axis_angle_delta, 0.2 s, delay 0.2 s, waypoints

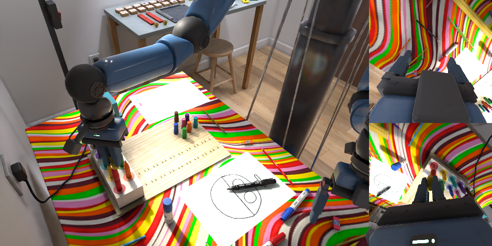R 687 -207 195, -3 6 -100, 47 -88 -6, 14. L 507 281 205, 34 9 -94, 26 -97 0, 94. Base. Camera 905 205 711, -57 -47 -67, -64 77 0

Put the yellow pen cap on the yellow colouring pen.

right position: -0.3 0.0 -2.0; rotation: 0.32 0.93 0.18 0.3; gripper: 0.8
left position: 0.0 -0.1 -0.1
base: 0.0 0.0 0.0
